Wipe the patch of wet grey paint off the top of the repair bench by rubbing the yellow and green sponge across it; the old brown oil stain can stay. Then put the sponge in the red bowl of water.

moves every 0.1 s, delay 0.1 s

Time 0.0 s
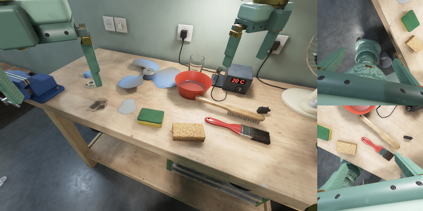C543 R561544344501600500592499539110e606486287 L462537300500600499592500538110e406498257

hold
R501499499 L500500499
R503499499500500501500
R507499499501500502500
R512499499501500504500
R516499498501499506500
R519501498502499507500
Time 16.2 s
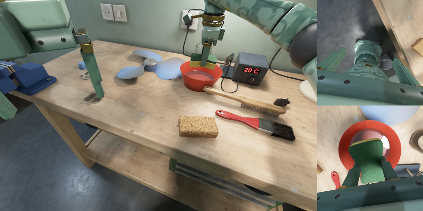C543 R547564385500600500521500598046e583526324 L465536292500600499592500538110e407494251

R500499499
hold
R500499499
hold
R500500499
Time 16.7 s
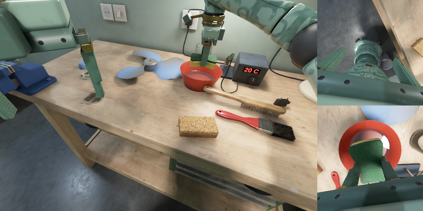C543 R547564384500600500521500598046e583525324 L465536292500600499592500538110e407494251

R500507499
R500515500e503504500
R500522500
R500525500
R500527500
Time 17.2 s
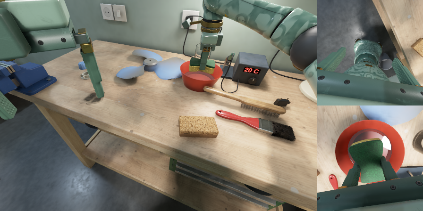C543 R547572384500600500521500598046e585529324 L465536292500600499592500538110e407494251

R500527500
R500523499
R500518499
R500509500
hold
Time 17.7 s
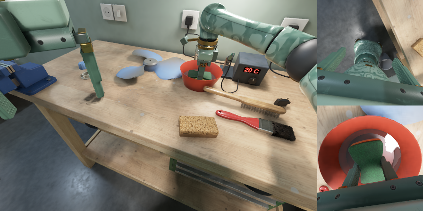C543 R547584385500600500521500598046e586535325 L465536292500600499592500538110e407494251

R500499499
hold
R500499499500500500528
hold
hold
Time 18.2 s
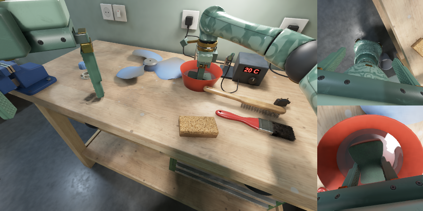C543 R547584384500600500521500598072e586535325 L465536292500600499592500538110e407494251

hold
R500497500
R500486500
R500472499
R501459497
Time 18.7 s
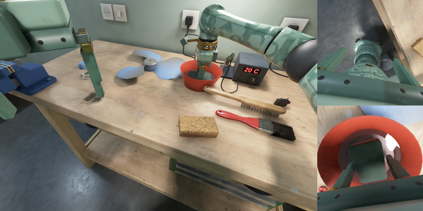C543 R547580385500600500521500598074e586532325 L465536292500600499592500538110e407494251

R501451493
R502452481
R504459470500500500536
R505469468
R503479472
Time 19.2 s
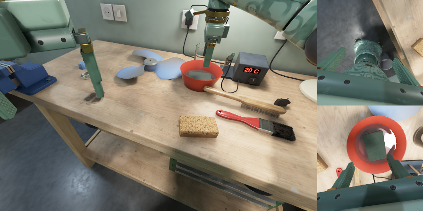C543 R548557375500600501521499598106e592520320 L465536292500600499592500538110e407494251

R501490484
R501497494
hold
hold
hold
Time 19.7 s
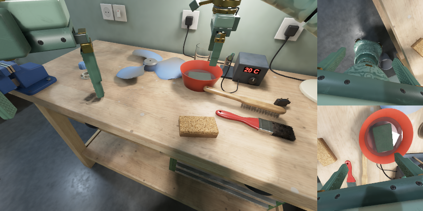C543 R548553370500600500521500598110e594519318 L465536292500600499592500538110e407494251

hold
hold
hold
hold
hold
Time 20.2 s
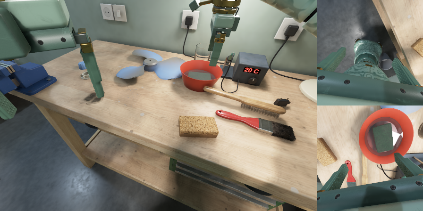C543 R548553370500600500521500598110e594519318 L465536292500600499592500538110e407494251

hold
hold
hold
hold
hold
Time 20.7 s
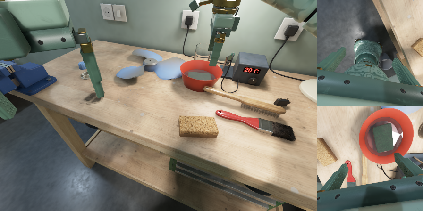C543 R548553370500600500521500598110e594519319 L465536292500600499592500538110e407494251

hold
hold
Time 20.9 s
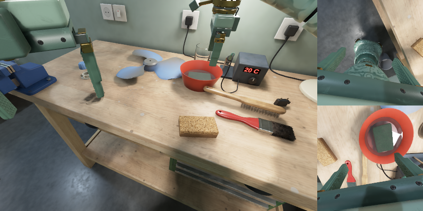C543 R548553370500600500521500598110e594519319 L465536292500600499592500538110e407494251

hold
hold
hold
hold
hold
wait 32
done
